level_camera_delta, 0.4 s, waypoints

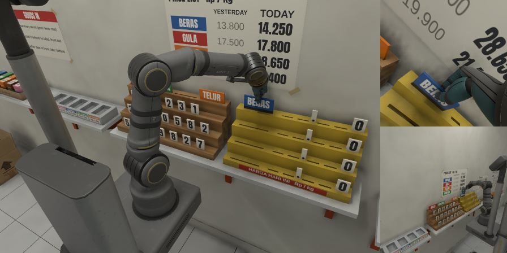R 203 507 858, 3 100 8, 54 -8 84, 0, tips 13 30 104, 14 45 106, 5 37 60. Base. Camera 1585, -5 57 82, 100 9 0

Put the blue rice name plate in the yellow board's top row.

R500508500t500502500i500497499m500500500
